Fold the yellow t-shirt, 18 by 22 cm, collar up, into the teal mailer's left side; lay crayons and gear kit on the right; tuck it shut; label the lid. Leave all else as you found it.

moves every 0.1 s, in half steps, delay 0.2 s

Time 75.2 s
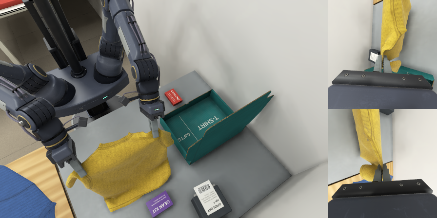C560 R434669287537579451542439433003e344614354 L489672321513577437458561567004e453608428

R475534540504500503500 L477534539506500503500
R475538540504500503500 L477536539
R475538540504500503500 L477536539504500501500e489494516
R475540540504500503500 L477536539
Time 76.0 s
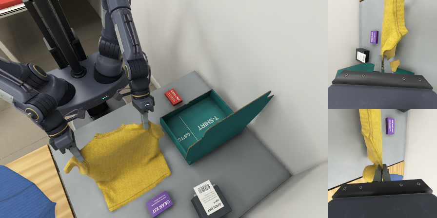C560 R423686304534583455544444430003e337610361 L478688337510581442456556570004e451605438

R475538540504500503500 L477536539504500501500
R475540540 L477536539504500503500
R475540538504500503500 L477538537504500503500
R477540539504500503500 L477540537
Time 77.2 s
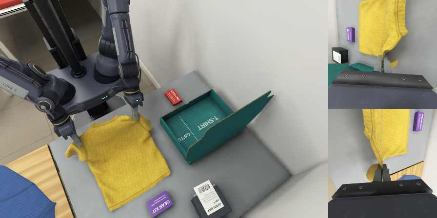C560 R407713329530587461547451427003e334608366 L464714361506585447454549574004e451605442

R480538533504500503500 L482538531504500503500
R480538531506500503500 L483536527506500503500
R483538527508500503500 L483534525508500503500
R483538527505500505500 L483534525508500503500
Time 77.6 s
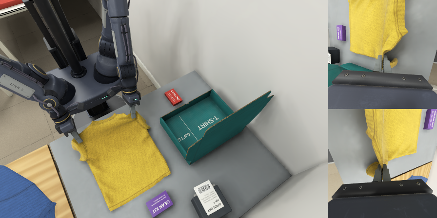C560 R403722336529589464548454425003e337609365 L459723368505586450453546575004e452605439

R483536527505500505500 L485536526505500505500
R483536527506500503500 L485536526505500505500
R481538527506500503500 L485534528506500503500
R481536525508500503500 L483532525506500503500
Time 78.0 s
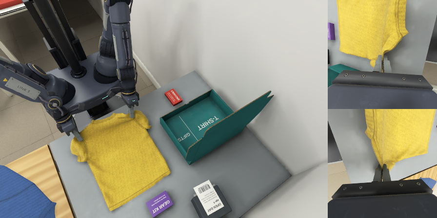C560 R399730342526591468549459423003e342610360 L456731373502589454451541577004e454607433

R486530522507500505500 L486530522508500503500
R488526520507500505500 L489524518507500505500
R492514513 L494514511
R497504506 L497504506502500500500
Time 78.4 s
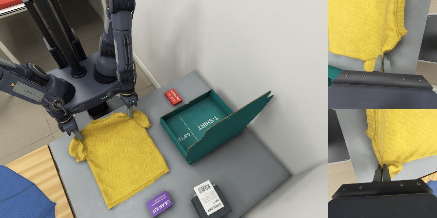C560 R396738347524593473550464421003e347613355 L453738378500591458450536579004e457610427

hold
hold
hold
hold
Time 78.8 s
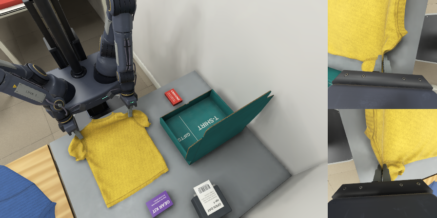C560 R396739348523594474550466421003e348614353 L452739379499591460450535579004e458611425

hold
R495510507504500503500 L497510508504500503500
R489520514507500505500 L491520515507500505500
R489524518507500505500 L489524518507500505500
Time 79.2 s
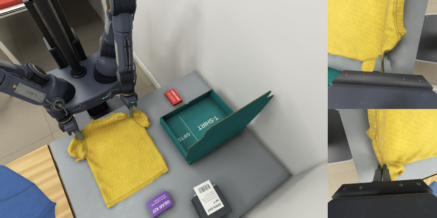C560 R395739348523594474550466421003e348614353 L452739379499592460450534580004e458611425

R489522518507500505500 L489522518508500503500
R492514511 L494512511
L497504506
hold
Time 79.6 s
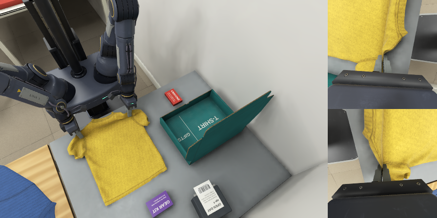C560 R393744351519596479552472419003e352617349 L450744382496594465449528581004e460613421

hold
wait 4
R495498507502500502510 L497498506504500503510
R492498513506500503523 L494498511506500503522
R491498515506500503500 L494498513506500503500
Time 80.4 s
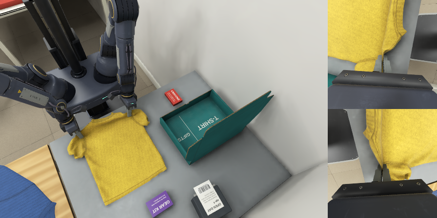C560 R393745351519596479552472419003e352618348 L450745382496594465449528581004e460614420

R494500513506500503526 L491498515506500503534
R494500513506500503500 L492498513504500503500
R492496513506500503500 L492498513506500503507
R488488512507500507500 L492488513509500504500
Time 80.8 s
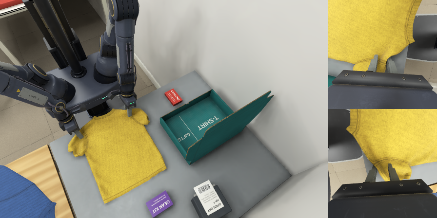C560 R392744354517597483552477418038e352617350 L449744385493595469448524582032e460613421

R490480512509500508500 L491478515514500502500
R493476515511502506500 L491474515514498500500
R494472513511502506507 L492470513514496500506
R500456500509510506500 L500458502512490500500e453476536
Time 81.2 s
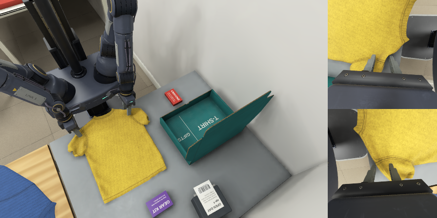C560 R390742356513598488553483417038e350614354 L447742387491597475448517584039e458611425

R508442487508518503512 L508442491510482500505
R509434481506522501500 L511434484508478499500
R512436480504522503505 L513436484509476497505
R512436480506524503500 L513436484509476497500
